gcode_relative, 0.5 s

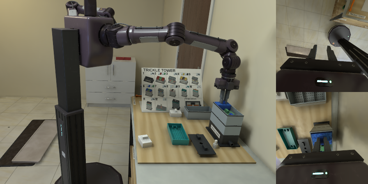R 437 -686 194, 0 0 -100, 77 -64 0, 11. L 384 257 336, 0 0 -100, -55 -83 -1, 34. Base. Camera -597 -1105 584, 65 68 -34, 73 -68 5

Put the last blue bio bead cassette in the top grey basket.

T1 G91 G1 X0.0 Y0.9 Z-25.5 A0.0 B0.0 C0.0 S0.2
